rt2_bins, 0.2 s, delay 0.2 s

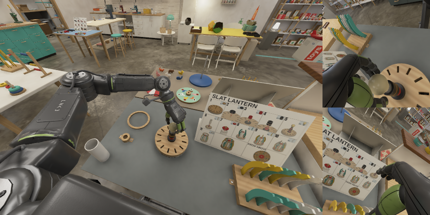R 351 -342 1196, 1 0 -100, 97 -25 1, 96, tips 15 -12 123, 21 106 124, 4 106 125, -13 107 122, -28 104 102. L 413 57 959, 1 1 -100, 49 87 2, 50, tips 15 -14 124, 23 -80 125, 6 -80 125, -10 -40 66, -21 -39 60. Base. Head 17 46. Camera 100 22 1415, 67 21 -72, 30 -96 0

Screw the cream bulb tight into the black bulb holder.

0 128 128 128 128 128 128 0 128 128 128 128 128 128 128 128 128 128 128 128 128 128 128 128 128 128 128 128 179 122 128 128 128 128 128 128 128 128 128 128 128 128 128 128 128 128 128 128 128 128
